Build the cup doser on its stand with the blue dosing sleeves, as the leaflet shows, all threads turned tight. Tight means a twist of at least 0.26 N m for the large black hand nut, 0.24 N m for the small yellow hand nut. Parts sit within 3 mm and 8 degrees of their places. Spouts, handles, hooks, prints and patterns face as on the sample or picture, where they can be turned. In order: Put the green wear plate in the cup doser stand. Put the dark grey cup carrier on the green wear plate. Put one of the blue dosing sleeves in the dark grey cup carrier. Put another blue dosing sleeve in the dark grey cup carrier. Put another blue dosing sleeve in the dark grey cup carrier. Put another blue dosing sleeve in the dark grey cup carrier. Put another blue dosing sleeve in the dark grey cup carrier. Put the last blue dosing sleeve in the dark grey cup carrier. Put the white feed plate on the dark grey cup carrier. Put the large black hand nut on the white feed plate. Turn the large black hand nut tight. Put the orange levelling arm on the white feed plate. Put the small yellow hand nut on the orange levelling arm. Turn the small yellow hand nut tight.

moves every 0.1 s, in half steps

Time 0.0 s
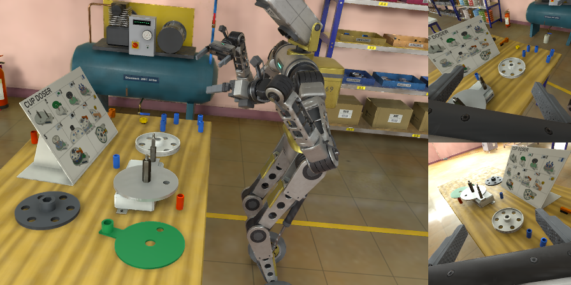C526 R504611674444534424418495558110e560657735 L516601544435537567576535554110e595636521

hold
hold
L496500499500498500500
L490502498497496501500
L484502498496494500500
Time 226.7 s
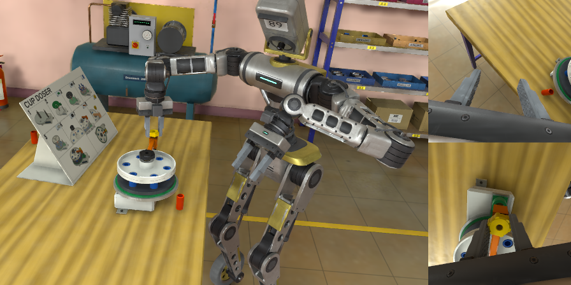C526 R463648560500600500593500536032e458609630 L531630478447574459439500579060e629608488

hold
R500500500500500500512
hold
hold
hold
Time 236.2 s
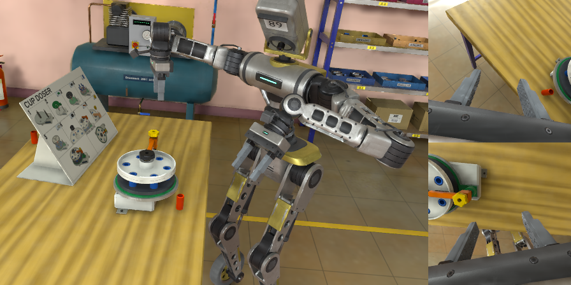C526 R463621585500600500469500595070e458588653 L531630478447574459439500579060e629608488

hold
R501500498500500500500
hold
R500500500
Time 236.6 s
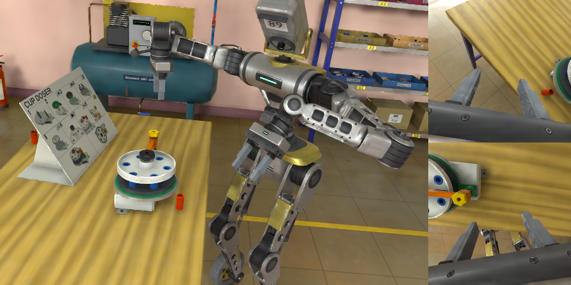C526 R463621585500600500469500595070e458588653 L531630478447574459439500579060e629608488

hold
hold
hold
hold
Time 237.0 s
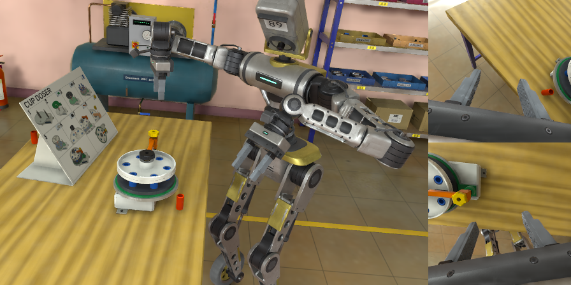C526 R463621585500600500469500595070e458588653 L531630478447574459439500579060e629608488

hold
hold
hold
hold
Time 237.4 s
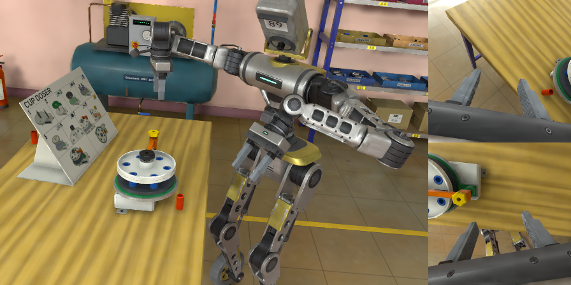C526 R463621585500600500469500595070e458588653 L531630478447574459439500579060e629608488

done
